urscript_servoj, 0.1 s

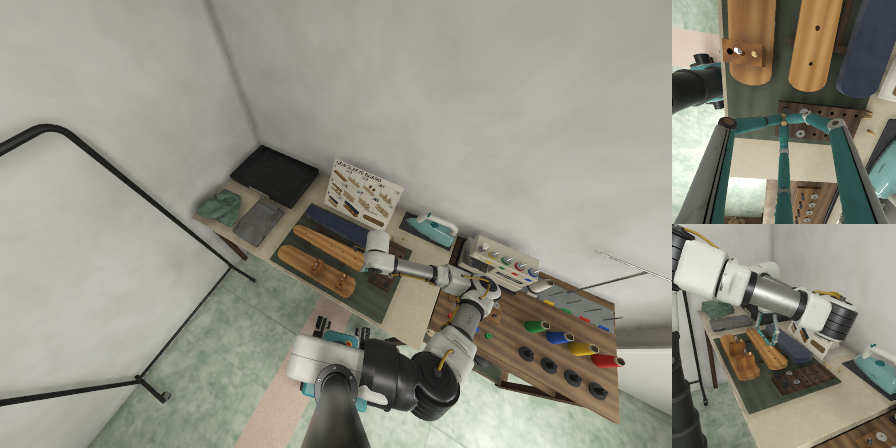R joints 63 37 -80 134 68 -102 132, 403 -65 990, 3 -3 -100, 77 -63 4, 4, tips 0 -8 199, 7 5 199, -7 4 199. Torso joints 483. Base. Camera 41 7 1991, 48 12 -87, 23 -97 0
servoj([1.1050, 0.6477, -1.3974, 2.3387, 1.1874, -1.7737, 2.3094])
rq_move(249)
set_thumb([0.000, -0.008, 0.199])
set_index([0.007, 0.005, 0.199])
set_middle([-0.007, 0.004, 0.199])
set_torso([0.483])
set_base([0.000, 0.000, 0.0000])

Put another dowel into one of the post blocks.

servoj([1.1371, 0.5003, -1.4819, 2.3620, 1.1841, -1.7878, 2.4674])
rq_move(248)
set_thumb([0.000, 0.004, 0.195])
set_index([-0.010, -0.005, 0.191])
set_middle([0.010, -0.006, 0.191])
set_torso([0.484])
